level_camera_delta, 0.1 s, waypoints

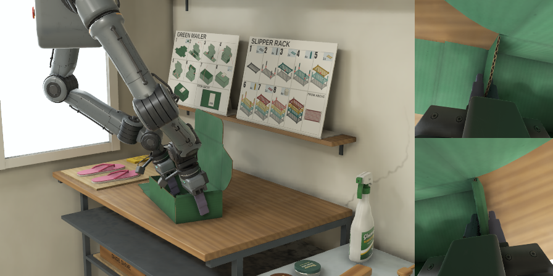R -19 658 1862, 29 95 13, 38 1 -92, 21. L -117 673 2100, 34 93 14, 39 0 -92, 6. Base. Camera 695, 0 23 97, 100 0 0

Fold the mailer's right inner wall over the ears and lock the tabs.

R505505486499500500499 L497507501500499500494 B499500500
